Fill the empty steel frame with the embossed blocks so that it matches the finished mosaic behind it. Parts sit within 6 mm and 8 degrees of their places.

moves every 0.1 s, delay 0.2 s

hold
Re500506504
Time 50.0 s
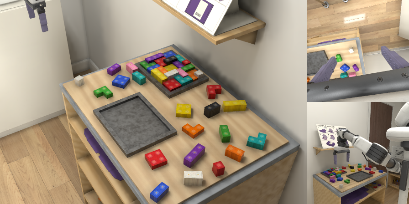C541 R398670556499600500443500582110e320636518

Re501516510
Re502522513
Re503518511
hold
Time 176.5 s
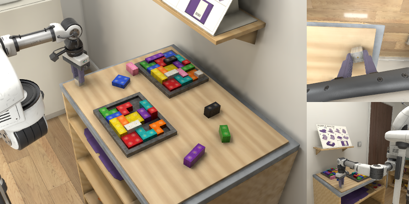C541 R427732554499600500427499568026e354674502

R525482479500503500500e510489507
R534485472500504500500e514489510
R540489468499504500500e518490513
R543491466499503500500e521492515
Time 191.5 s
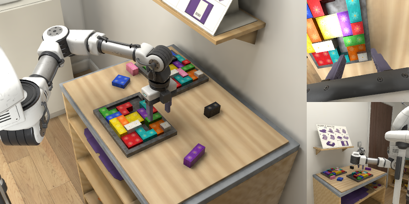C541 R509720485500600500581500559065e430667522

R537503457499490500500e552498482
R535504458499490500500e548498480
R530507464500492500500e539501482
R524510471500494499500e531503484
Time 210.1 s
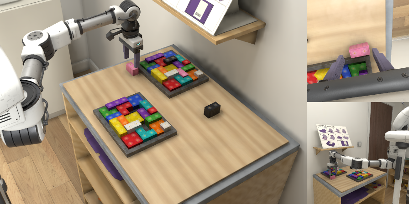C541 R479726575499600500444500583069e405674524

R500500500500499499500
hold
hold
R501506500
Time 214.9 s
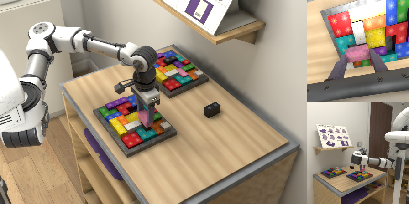C541 R494720487500600500447500585054e412665524

R499503499
R499503499
R500504500
hold
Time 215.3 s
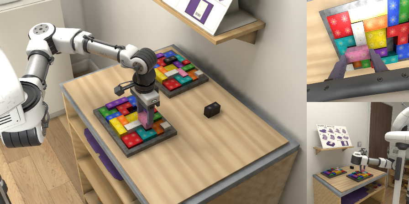C541 R494722487500600501447500585054e412666524

R500503500
R500504500
R500504500
R500503500
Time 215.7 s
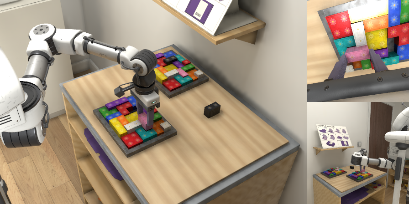C541 R494723487500600501447499585054e412667524

R500503499
R500504499e500499500
R500506500e500499500
R500506501
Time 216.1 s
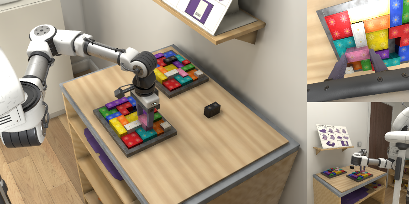C541 R494725487500600501447499585054e412668524

R500506500
R500506500
R500506500
R500505500
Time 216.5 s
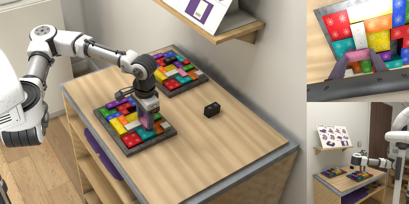C541 R494728487500600500447500585054e412668524

R500505500
R500504500
hold
R500501500
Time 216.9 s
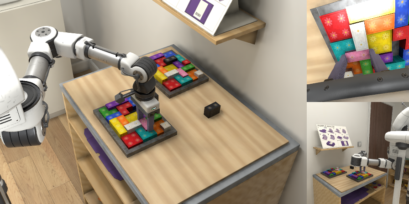C541 R494730487500600501447499585054e412670524

hold
hold
R500501500500500500510
R500501500500500500508
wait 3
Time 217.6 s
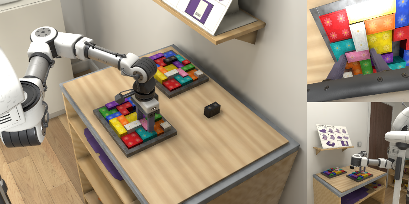C541 R494730487500600500447500585064e412670524

hold
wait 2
R500492500
R503483501
R514478506502500498500
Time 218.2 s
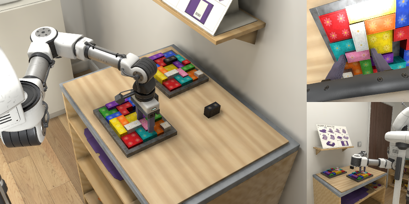C541 R494729487500600500447500585062e412669524

R527478511504499495479e514487498
R541484515505499492500e520490498
R550491519506499490500e525496498
R554497521507499489500e528500498
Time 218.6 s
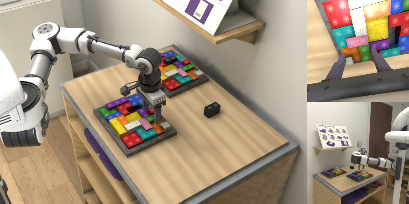C541 R505720491507600505446499584052e418665523

R554500521508499488500e528502498
R555500521508499488500e527503497
R555500521508499488500e529504495
R554501521508498489500e529506494
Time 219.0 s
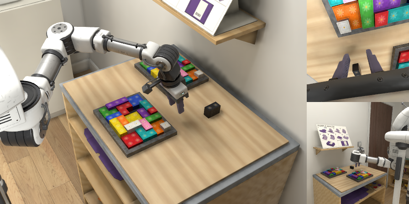C541 R527719499522596515445499584041e430665522

R552501520507498489500e528506494
R545505518507499490500e524507494
R536508514506500492500e519508495
R524512509504500495500
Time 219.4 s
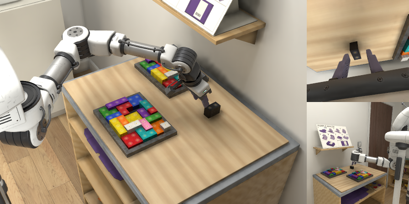C541 R549720507536590525443499582041e442667519

R514511505502500497500
R506508503501500498500
hold
hold
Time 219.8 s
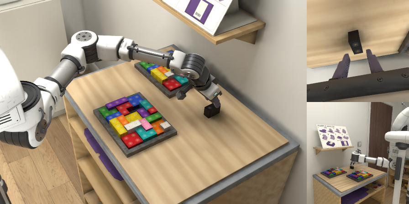C541 R556724510540587528443499582041e446671518

hold
R500505500
R500510500
R500513499
R500512499
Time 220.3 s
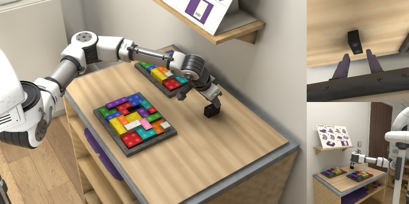C541 R556726510540587529443499582041e446672519

R500510500
R500507500
hold
hold
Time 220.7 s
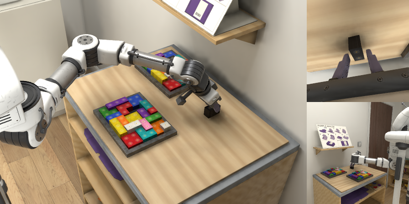C541 R556730510540587528443499582041e446675519

R500500500501499500474
hold
R500500500500500500500
hold
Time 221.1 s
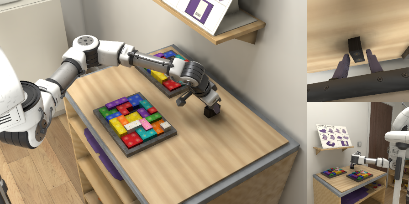C541 R556731510540587529443499582041e446675518

hold
hold
hold
hold
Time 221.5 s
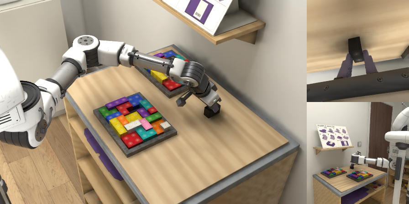C541 R556731510540587529443499582026e446675519

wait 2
R497493500e497493501
R492486500e492489502
R481481500e482487505
R469481500e470489508
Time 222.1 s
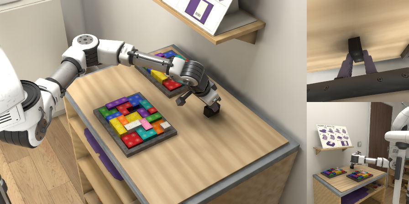C541 R555728510540587529443499582026e445672519

R459480500500501500500e461487509
R452483499e455489508
R449485499500501501500e451490506
R448486499e450491504
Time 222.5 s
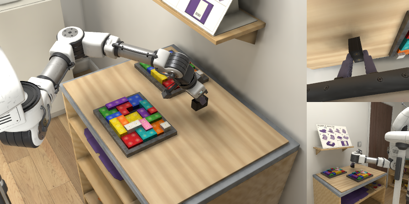C541 R539720510541586529444499583026e429667523

R448486499499501500500e448492501
R448487499499502500500e446494498
R448491499e445497495
R447494499e445500491
